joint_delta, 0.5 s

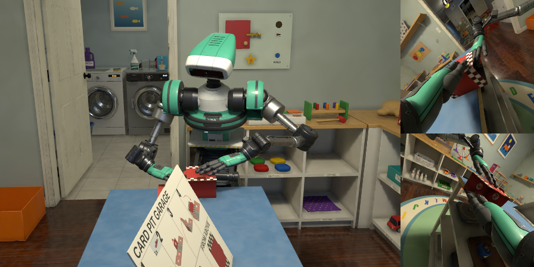R joints 34 22 -8 97 -104 84 128, 520 -118 724, -2 36 -93, 29 89 34, 28, tips 55 104 74, 27 144 96, 4 149 106, -17 140 102, -40 122 86. L joints 58 50 -45 105 90 -52 -33, 548 77 790, 12 -28 -95, -38 87 -30, 32, tips 55 -104 75, 26 -145 95, 4 -156 99, -18 -147 95, -40 -121 87. Torso joints 127. Camera 1973 233 1366, -95 -16 -26, -16 99 0

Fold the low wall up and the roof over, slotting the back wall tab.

R474578567527569595413502t500501500i500500500m500503497r501495504l500500500 L502498496496497494501496t500500500i501502503m501506507r501503503l500498496
